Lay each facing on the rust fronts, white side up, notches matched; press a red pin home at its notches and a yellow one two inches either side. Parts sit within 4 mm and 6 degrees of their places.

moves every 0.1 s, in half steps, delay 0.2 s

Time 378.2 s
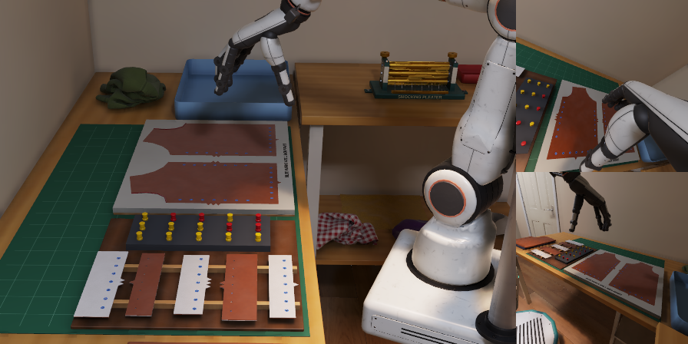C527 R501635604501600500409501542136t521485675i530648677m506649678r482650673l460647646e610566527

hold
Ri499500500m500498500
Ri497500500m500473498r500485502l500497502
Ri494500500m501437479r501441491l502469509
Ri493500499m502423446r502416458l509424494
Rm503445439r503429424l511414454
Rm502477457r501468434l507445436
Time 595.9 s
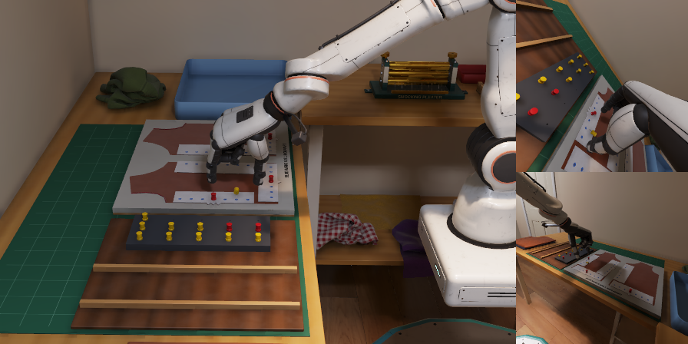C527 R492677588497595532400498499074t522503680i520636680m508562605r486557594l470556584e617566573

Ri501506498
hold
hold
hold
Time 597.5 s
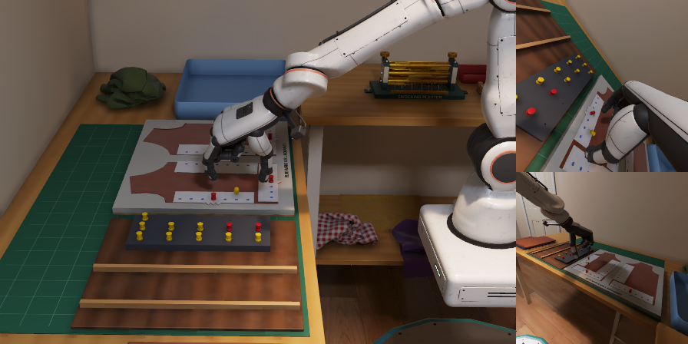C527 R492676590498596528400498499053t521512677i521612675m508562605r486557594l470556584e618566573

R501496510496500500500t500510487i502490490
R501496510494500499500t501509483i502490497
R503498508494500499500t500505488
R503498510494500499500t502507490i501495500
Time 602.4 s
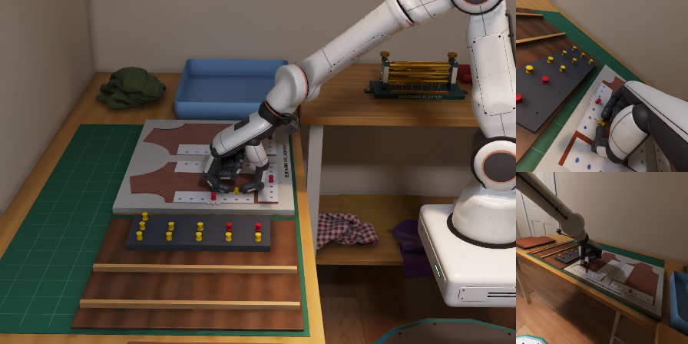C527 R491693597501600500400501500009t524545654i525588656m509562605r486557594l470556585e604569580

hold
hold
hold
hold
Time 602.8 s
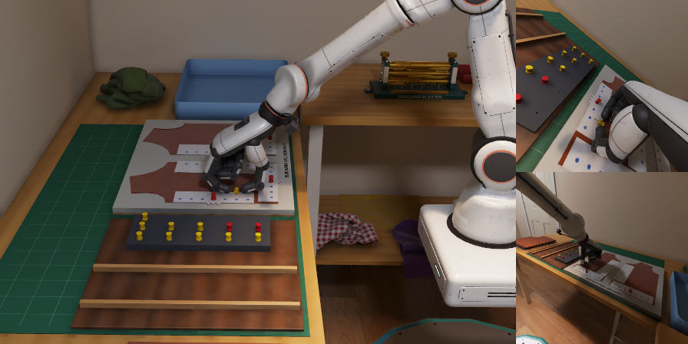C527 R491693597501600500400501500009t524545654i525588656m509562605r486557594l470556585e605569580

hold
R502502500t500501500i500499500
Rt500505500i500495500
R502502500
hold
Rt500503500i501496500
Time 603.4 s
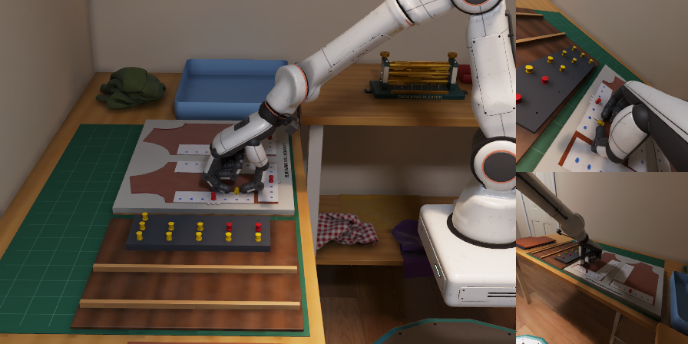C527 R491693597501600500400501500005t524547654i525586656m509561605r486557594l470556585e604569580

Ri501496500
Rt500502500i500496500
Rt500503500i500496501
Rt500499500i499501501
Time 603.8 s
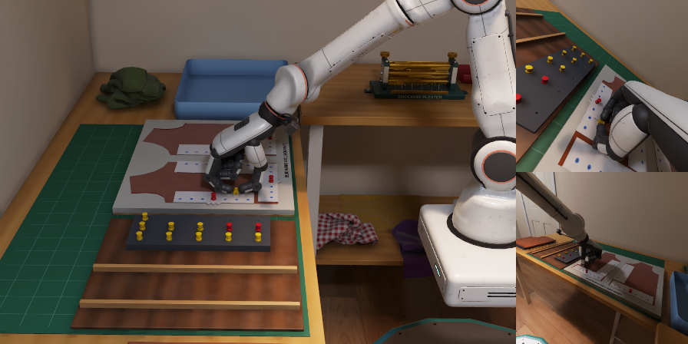C527 R491693598501600500400501500000t524551654i526581656m509561605r486557594l470556585e604569580

R502498500t500501499i500499500m500500499r500500499l500500499
R502494500t500502498i500498499m500500495r500500496l501500496
R502488500
R500482500t500504499i500497499m500500495r500500496l501501496
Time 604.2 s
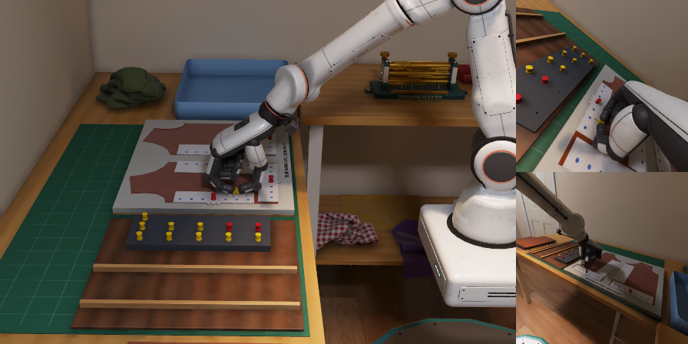C527 R491693597501600500400501500000t524551654i526580656m509561604r486557593l470556584e605569580

R500478500m500500496r500500496l501501496
R502476500m500500496r500500496
R502474500t501503499m500500496r500501496l500501497
R502472502i501497498m500500496r500501496l500501497
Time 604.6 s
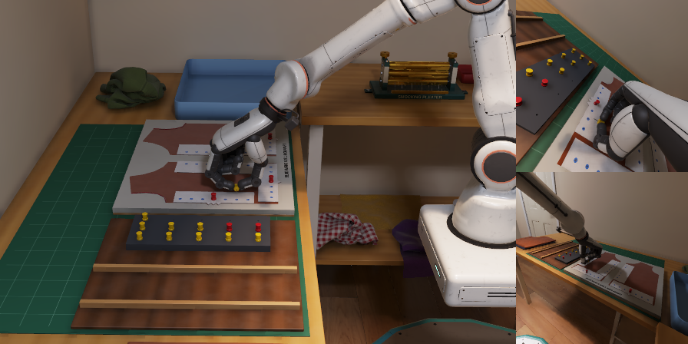C527 R491689597501600500400501500000t524552654i526580656m509562598r486557587l470557578e607568579

R500470502m500501496
R500472500r499501497l500501498
R502484500
Ri500497499m500501499r499502499
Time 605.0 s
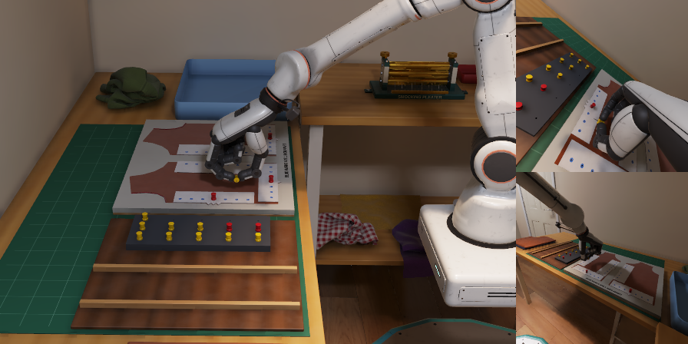C527 R491683598501600500400501500000t524552654i526579656m509562593r486558583l470558575e610567578

hold
hold
R504494498500502500500
R506488497502504500500
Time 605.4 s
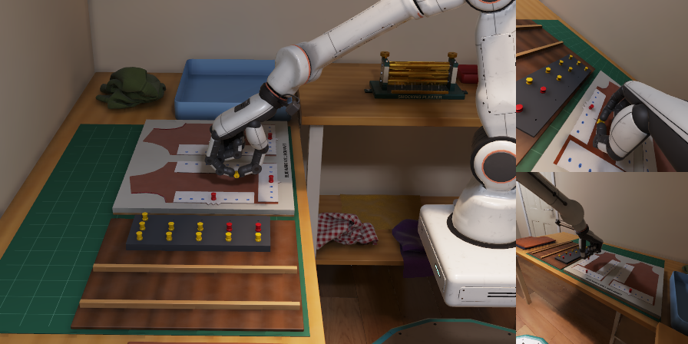C527 R491682598501600500400501500000t524552654i526579656m509563591r485559582l469559574e610567578

R510488497504508500500
R512490497508512499500
R515492496510516499500
R515492494510518499500
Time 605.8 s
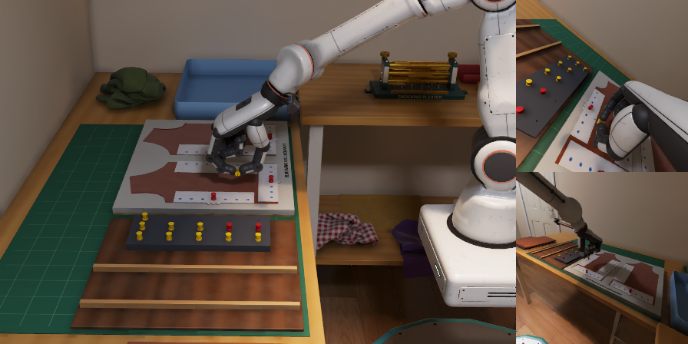C527 R493681597501600502400501504000t524552654i526579656m509563591r485560582l469559574e614566577

R517494494510520497500
R515492494512520497500
R517494494512520497500
R519496494512522497500
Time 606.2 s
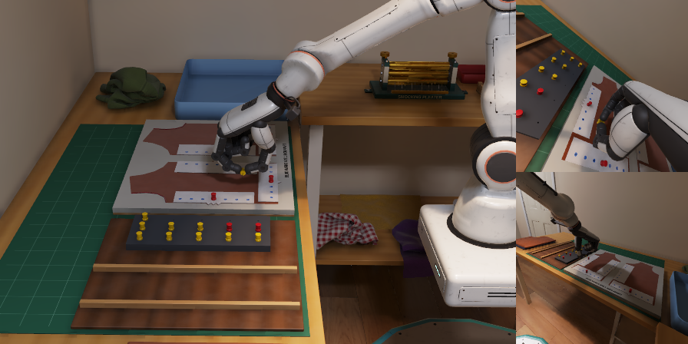C527 R496679597503600509402501519000t524552654i526579656m509563591r485560582l469559574e618566574

R519494494515524496500
R517496494515524494500
R517498494513522494500
R517498494513522494500
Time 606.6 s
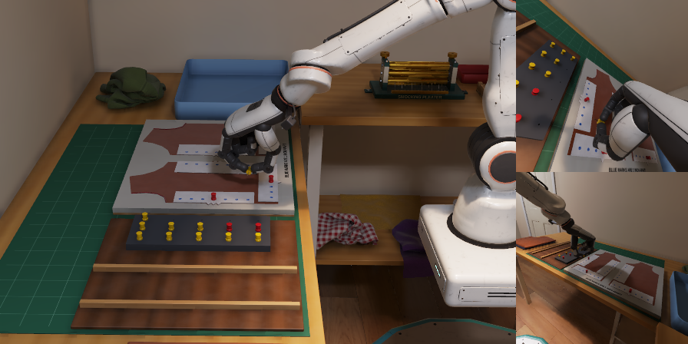C527 R500678596507598518406501535000t524552654i526579656m509563591r485560582l469559574e619566573

R517496494513522494500
R519498494511522493500
R519500494511524491500
R519500494511524491500
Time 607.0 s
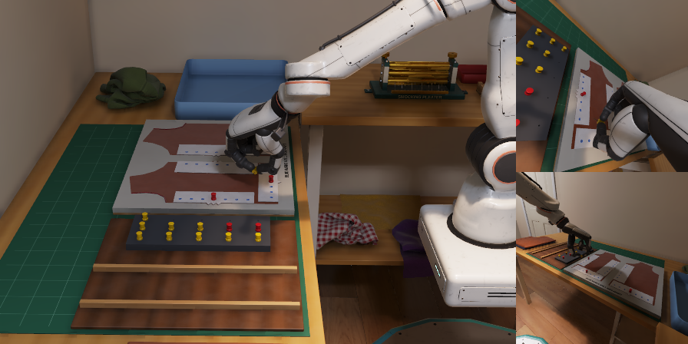C527 R504677595515596525414500550000t524552654i526579656m509563591r485560582l469559574e616566572

R517500494511522491500
R519502496509522489500
R517502496509522489500
R517502496509522489500
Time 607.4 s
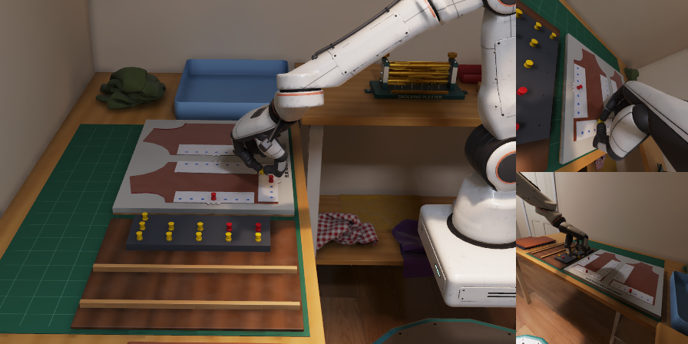C527 R508677594524592530424499565000t524552654i526579656m509563591r485560582l469559574e610567570

R519502496509522489500
R518502498507522489500
R516502498507524489500
R516502498508524487500
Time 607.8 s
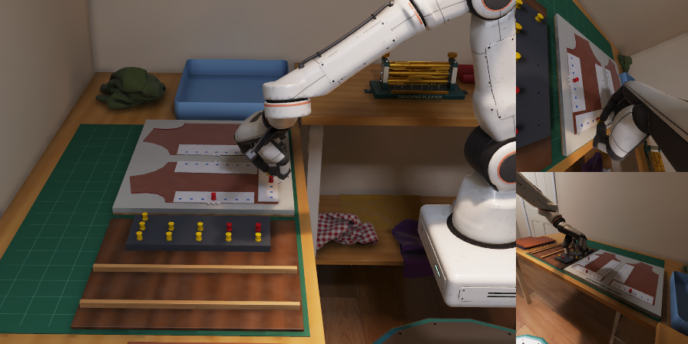C527 R513677593536588531436499577000t524552654i526579656m509563591r485560582l469559574e603569568

R518504498506522487500
R518506498506522487500
R516504500506522487500
R516506500506524487500
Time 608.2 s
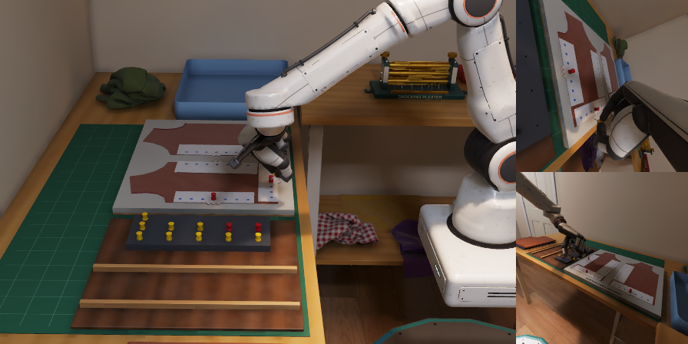C527 R517678593548583527450500587000t524552654i526579656m509563591r485560582l469559574e594572566

R518506500506524487500
R518506500506522487500
R516506500504522486500
R518508500504522486500
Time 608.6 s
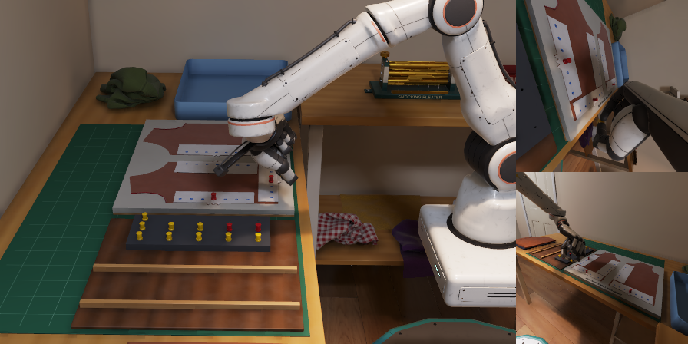C527 R521679592560577521467500594000t524552654i526579656m509563591r485560582l469559574e586576565

R516508500503522488500t500503500i501496498r500501499
R516508500501522488500
R518512502502522486500
R516512502502522486500
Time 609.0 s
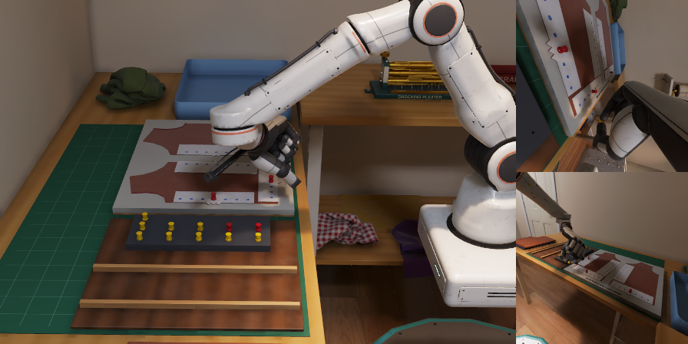C527 R525680591569571512483499599000t524552655i526579656m509563591r485560582l469559574e578581565

R518518500499518488500
R522528501499512492500
R518534500500506496500
R508534499
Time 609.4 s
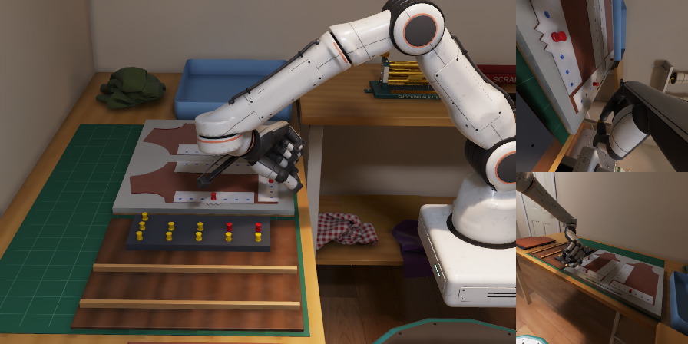C527 R529683591577564502498500600000t524553655i526579656m509563591r486560581l469559574e572586567

R502524500
hold
R502500500
hold
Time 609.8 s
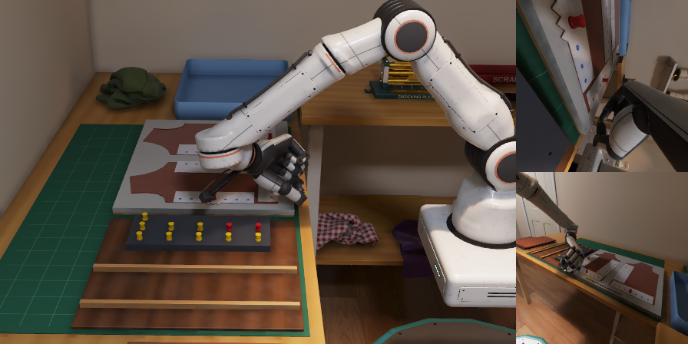C527 R530690590577563501500499600000t525553655i526579656m509563591r486560581l469559574e569588566

hold
R498498502
R494498501498500502500
R490500501
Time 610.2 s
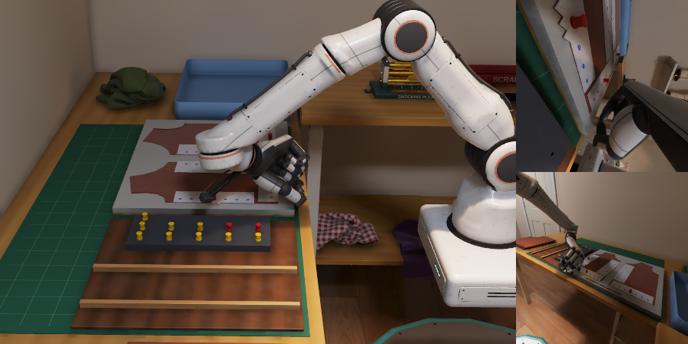C527 R530690590577564501500499600000t524553655i526579656m509563591r486560581l469559574e569588566

R488500501
R488498501
R490498501
R490498501
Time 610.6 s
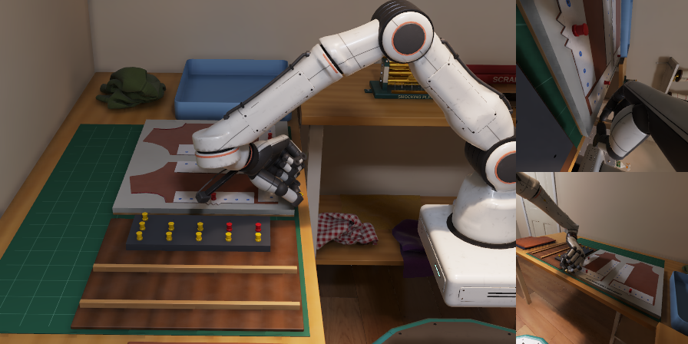C527 R528690590577564500500500600000t525553655i526579656m509563591r486560581l469559574e568589566

R492498501
R496498502
hold
hold
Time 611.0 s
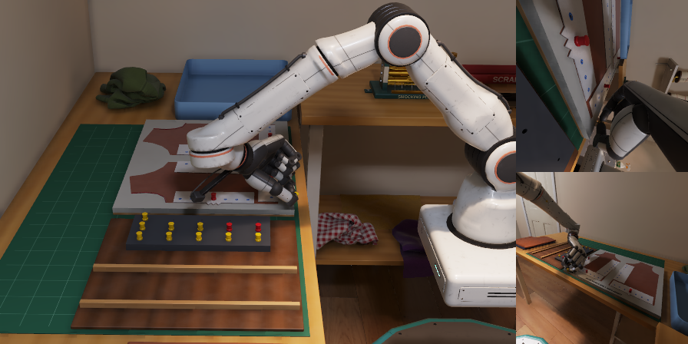C527 R525690590577564500500500600000t524552655i526579656m509563591r486560581l469559574e567590566

hold
R506490501502502500500t500506497i501494497
R508480501t500507497m500500499r500501499l500500499
R502468504500504500500i501493497m500500498r500501498l500501499
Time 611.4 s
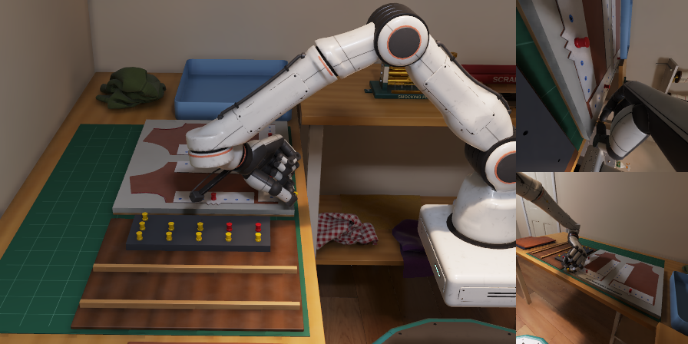C527 R525690590577564500500500600000t524552655i526579656m509563591r486560581l469559574e567590566

R491462511500510500500l500501499
R473470523500520500500
R460486531500526498500l501500499
R458498533498528498500
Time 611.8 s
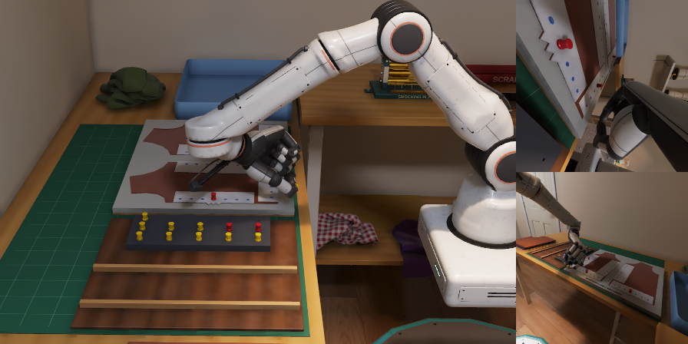C527 R524683591576565496506499600000t524553655i526579657m509563590r486561580l469559573e567590569

R464502528498526498500
R471506521500518500500
R478510515500510500500
R491506509
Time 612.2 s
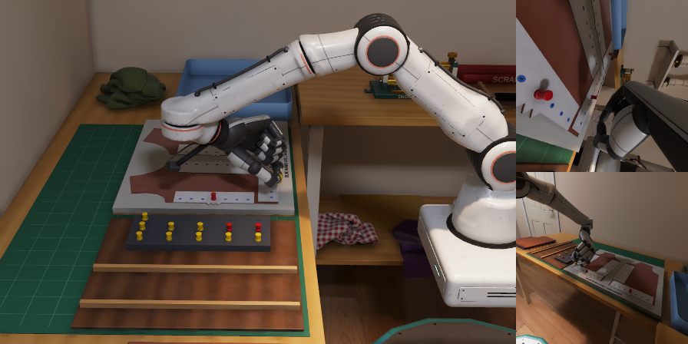C527 R515682597574564481525499597000t524553655i526579657m509563589r486561580l469559572e558600575

hold
hold
R500500498500494500500
R500500498500490500500
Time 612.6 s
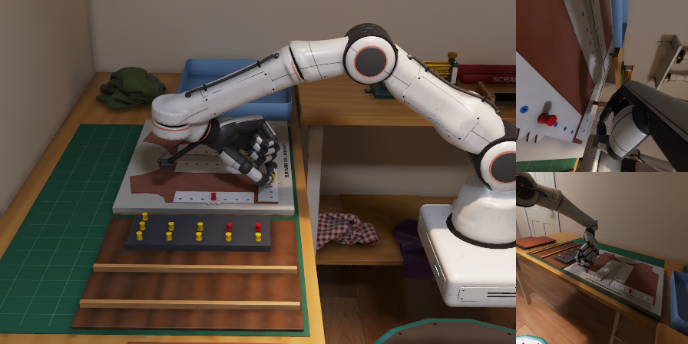C527 R513683598574564479528499596000t524553655i526579657m509563589r486561580l469559572e556602576

R500500498500484498500
R502500498498478496500
R500500498498474496500
R500498498498470498500
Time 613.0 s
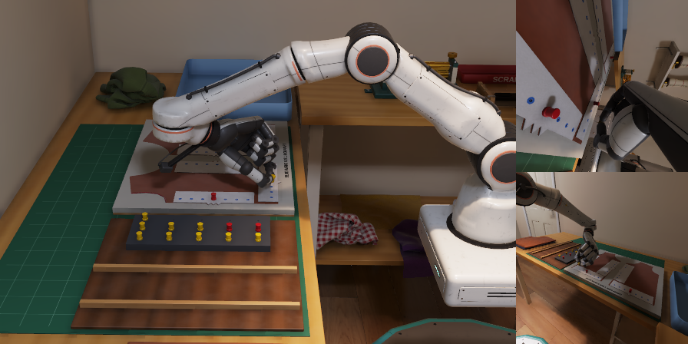C527 R513684598577562486519499598000t524553655i526579657m509563589r486561580l469559572e557601573

R502498498498470496500
R502500496500470496500
R500500496500468496500
R502500496500468496500
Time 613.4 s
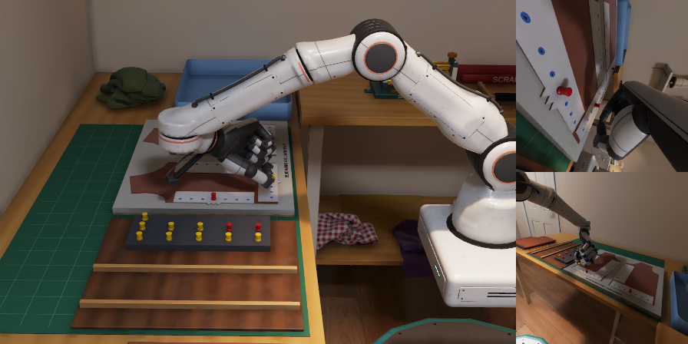C527 R513684599581559502497501600000t524553655i526579657m509563589r486561580l469559572e560597569

R502500496500470496500
R502502496500470496500
R502506498500472498500
R504510498500478498500
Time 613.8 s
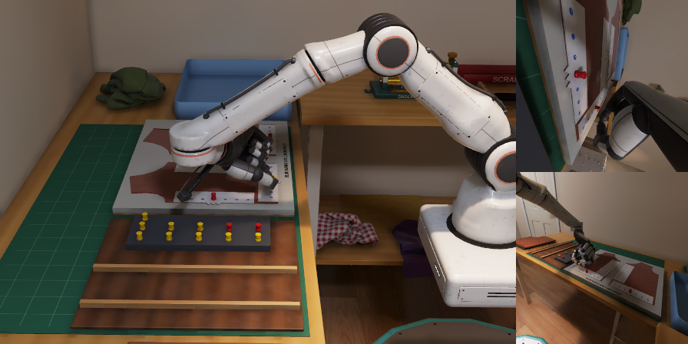C527 R513684599580556522473501596000t524553655i526579657m509563589r486561580l469559572e564593565

R504508498500484498500
R502504498500488500500
R502502500
hold
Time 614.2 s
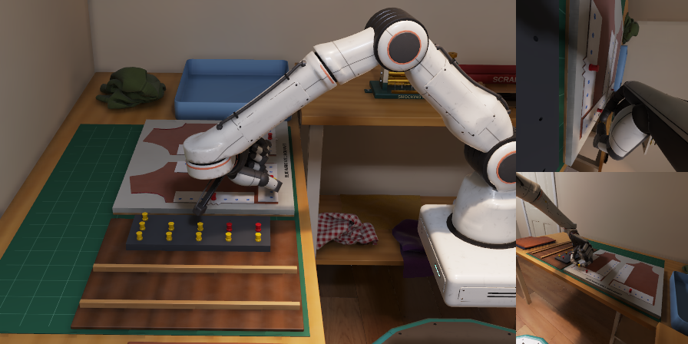C527 R513686599577554534458502591000t524553655i526579657m509563589r486561580l469559572e567591563

hold
hold
R502498500500500500500
hold
R502500502
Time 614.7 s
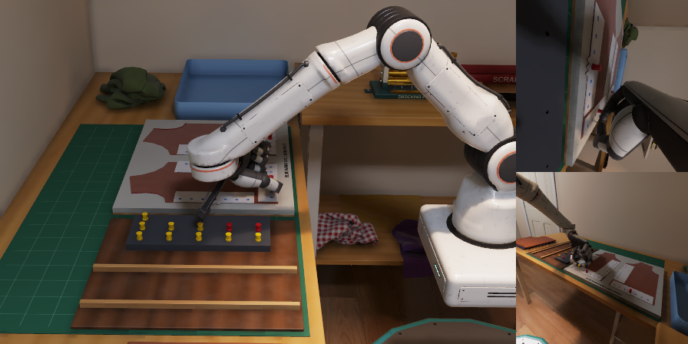C527 R513686599576554535457502590000t524553655i526579657m509563589r486561580l469559572e567590563

R502500504
R502502504500500498500
hold
R500502500
R502502500
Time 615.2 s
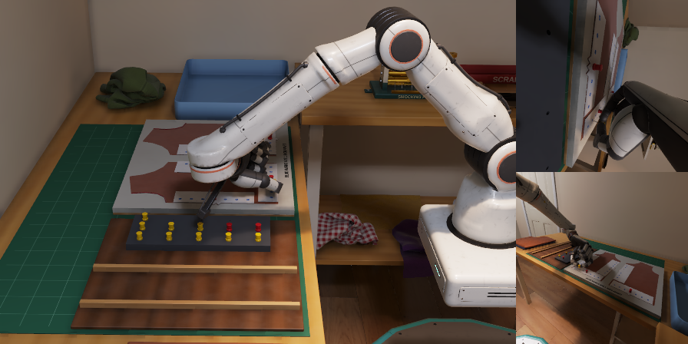C527 R513687600577553535457502590000t524553655i526579657m509563589r486561580l469559572e566591563

R502504500
hold
R500504500t501507496
R500504500
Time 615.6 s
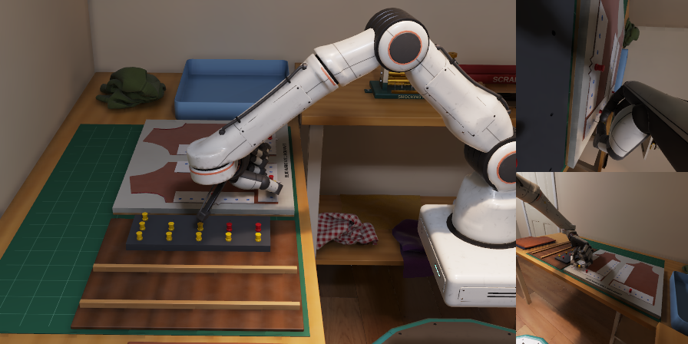C527 R513687600577553535457502590000t524553655i526579657m509563589r486561580l469559572e566591563

hold
hold
hold
R502502500500502502500
hold
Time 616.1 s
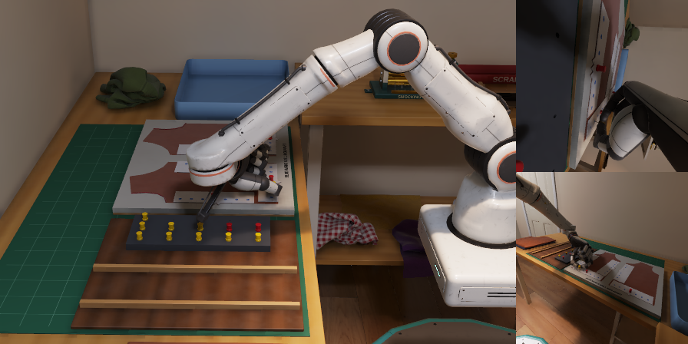C527 R513688600577553535457502590000t524553655i526579657m509563589r486561580l469559572e566592562

R500504500
R500504500
R500504500
R500502500
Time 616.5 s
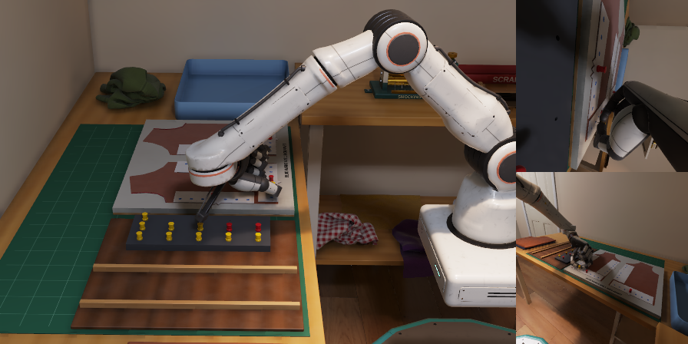C527 R513689599577554535458502591000t524553655i526579657m509563589r486561580l469559572e565592562

R500502500
hold
hold
hold
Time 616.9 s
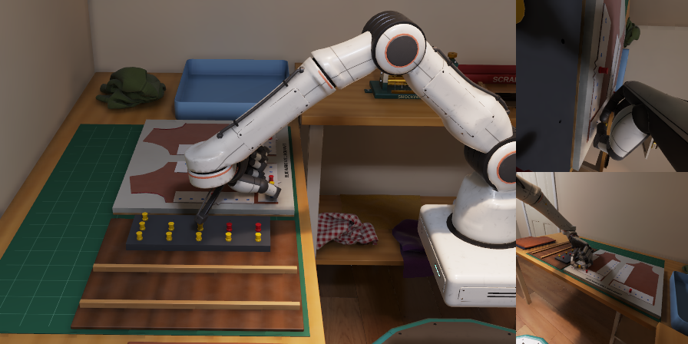C527 R512689599577554535458502591000t524553655i526579657m509563589r486561580l469559572e565593562

Rt501505498i501495497m500501499
Rt501504499i501496498m500501500
Rt501503499i501497498m500500501r500500501l501499501
Rt501502499m500499504r500499503l501499503
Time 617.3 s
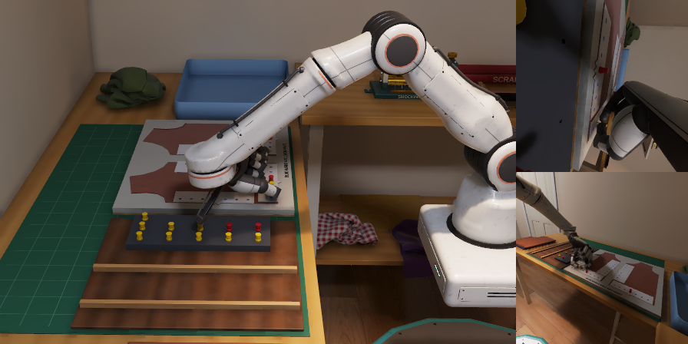C527 R512689599577554535458502591000t524553655i526579657m509564589r486561580l469559572e565593562

Ri500498499m500498505r500498504l501498504
Rm500499506r500498504l501499504
Rt500501499m500499505r500499504l501499504
Ri500499499m500500505r500499504
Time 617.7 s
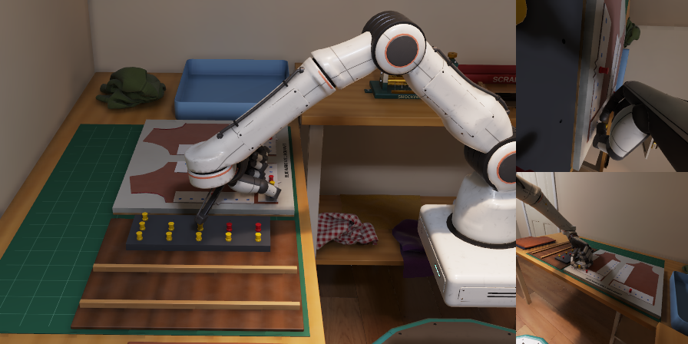C527 R512689599577554535458502591000t525553655i526579657m509562594r486559584l470557576e565593562

Rm500500504r500499503l500499503
R500498500m500500503r500499503
R498498500t500501500m500500502l500499502
R498500500m500500502r500500502
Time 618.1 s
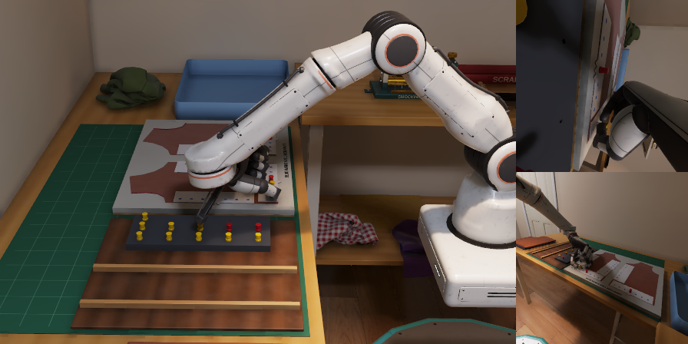C527 R512689599577554535458502591000t524552655i526579656m509562599r486558588l469556580e565593562

R498500500l501500501
Rl501500501
R498498498
R498500498m500500501
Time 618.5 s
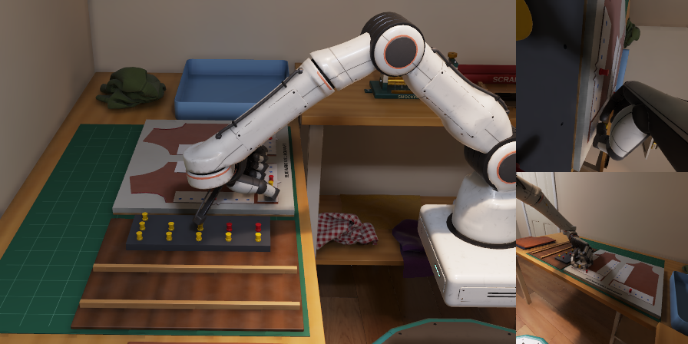C527 R511690599577554535458502591000t524552655i526579656m509562601r486558590l470556581e564593562

R498500500r500500501
R498498500
R500498500i500499500
hold
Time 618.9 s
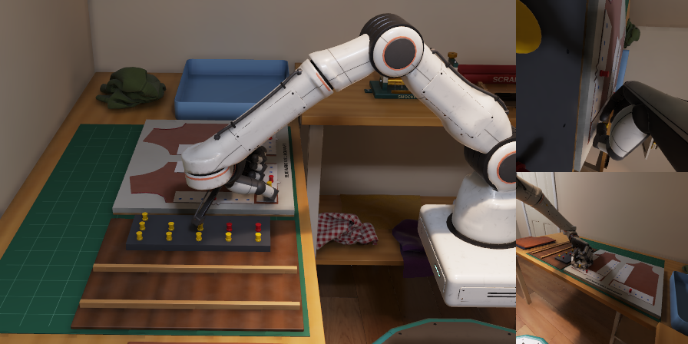C527 R511690599577554535458502591000t524552655i526579656m509561602r486558591l470556582e564594562

hold
R502486502
R500476502500500502500
R493476505497502506500
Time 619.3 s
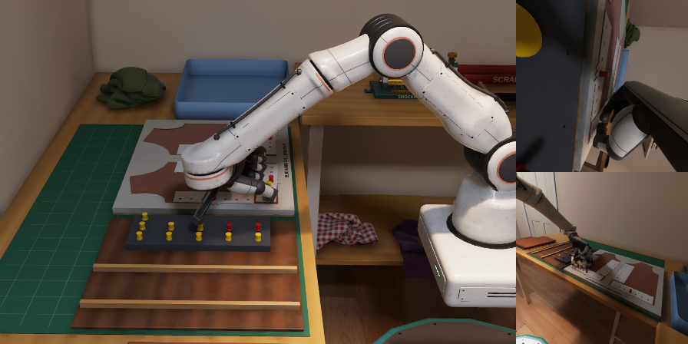C527 R511689599577554535458502591000t524553655i526580657m509561602r486558591l470556582e564593562

R487482508495504511500
R485486510492506519500
R489490509489508525500
R491492511488510529500
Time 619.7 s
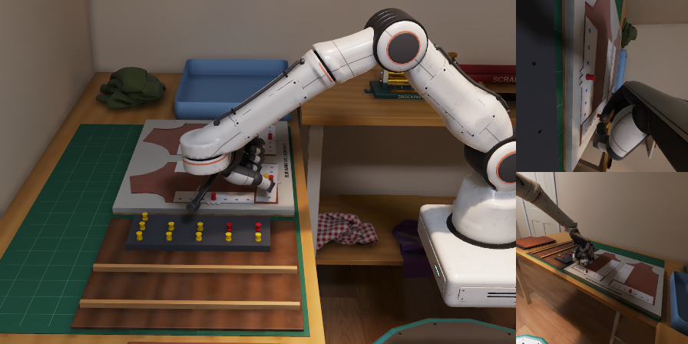C527 R508685600573562531460501592000t524553655i526579657m509561602r486558591l470556582e567590564

R491490511488510531500
R491490509488510531500
R491492509488510533500
R491494511490510533500
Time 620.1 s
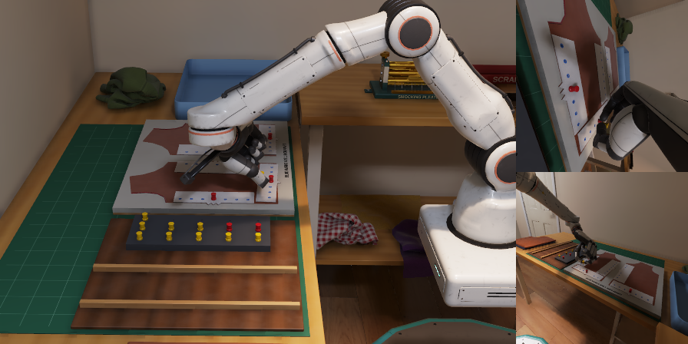C527 R505685601559578519467502594000t524553655i526579657m509561602r486558591l470556582e573584568

R493492509490510531500
R493494509492510531500
R493494509492510531500
R493494509492510531500
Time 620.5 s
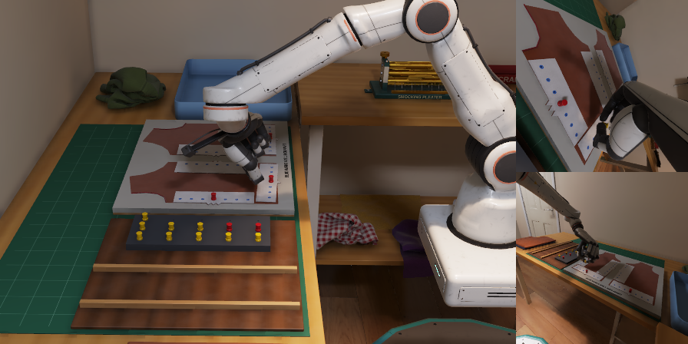C527 R501685603540591509474501597000t524553655i526579657m509561602r486558591l470556582e582578571

R493496509494510532500
R493498509494510532500
R493498507494510532500
R493498507496510534500
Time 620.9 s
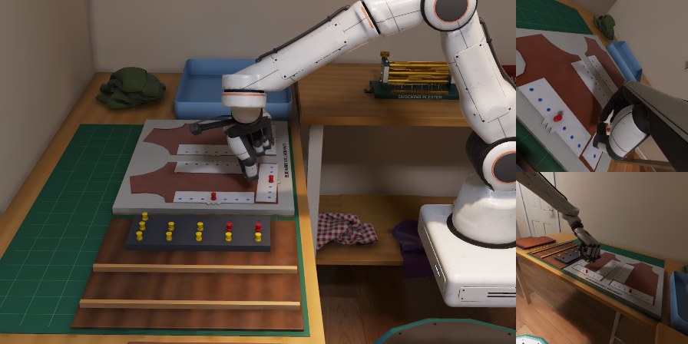C527 R498685604518598502481501598000t524553655i526579657m509561602r486558591l470556582e590574572

R495500507496510534500
R495502509498510532500
R495502507498510532500
R493504505498510532500
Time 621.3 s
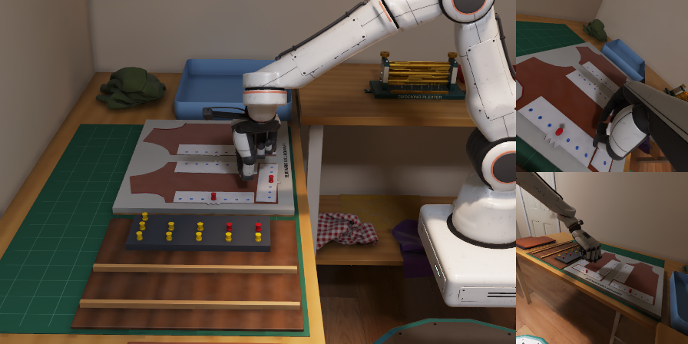C527 R495686605493600499489500599000t524553655i526579657m509561602r486558591l470556582e598570573

R493506505498510530500
R489514507499508522500
R485520508501504512500
R489524507499502506500
